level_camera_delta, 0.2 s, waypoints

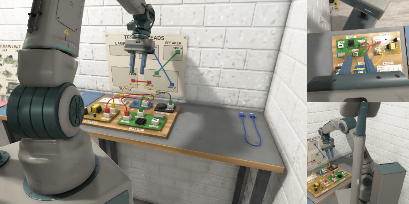R -67 195 758, -13 92 -38, -96 -1 30, 32. Base. Camera 1204, 0 40 92, 100 1 0

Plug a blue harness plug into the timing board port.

R566498497520499494500
